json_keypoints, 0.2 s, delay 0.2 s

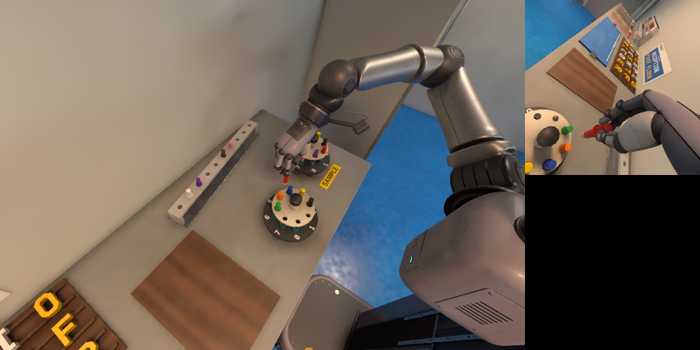R 419 -4 227, 0 0 -100, 25 97 0, 5, tips 13 30 105, 21 47 105, 5 49 106, -8 36 47. Base. Camera 304 323 630, 30 -54 -79, -82 -57 8
{"arm": {"points": [418.9, -4.6, 346.6, 416.2, -16.6, 226.6, 422.5, 7.6, 226.7], "thumb": [12.6, 30.5, 104.7], "index": [20.7, 47.3, 105.3], "middle": [5.4, 48.9, 105.6], "ring": [-8.2, 35.8, 46.7]}, "base": [0.0, 0.0, 0.000]}

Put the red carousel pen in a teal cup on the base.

{"arm": {"points": [340.2, -15.2, 291.8, 339.4, -25.2, 171.8, 340.0, -5.2, 171.8], "thumb": [13.4, 40.4, 101.4], "index": [19.4, 42.2, 103.5], "middle": [5.0, 43.9, 103.7], "ring": [-8.2, 35.9, 46.6]}, "base": [-0.1, 0.1, 0.000]}
